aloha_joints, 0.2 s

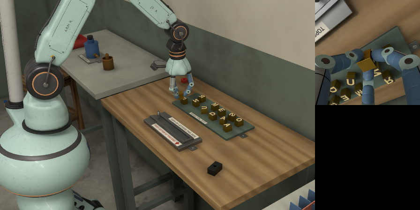R joints 12 22 109 3 42 -39, 437 -94 77, -1 1 -100, 91 42 0, 17, tips 0 -16 147, 14 8 146, -16 11 147. Torso joints 269. Base. Camera -289 -1203 756, 43 76 -48, 85 -53 -8
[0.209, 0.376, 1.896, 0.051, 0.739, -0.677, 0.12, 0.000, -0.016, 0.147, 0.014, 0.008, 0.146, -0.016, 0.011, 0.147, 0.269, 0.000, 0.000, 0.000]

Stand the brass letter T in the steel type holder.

[0.177, 0.331, 1.976, 0.042, 0.704, -0.929, 0.02, 0.000, -0.004, 0.142, 0.002, 0.002, 0.140, -0.002, -0.002, 0.139, 0.269, 0.000, 0.000, 0.000]
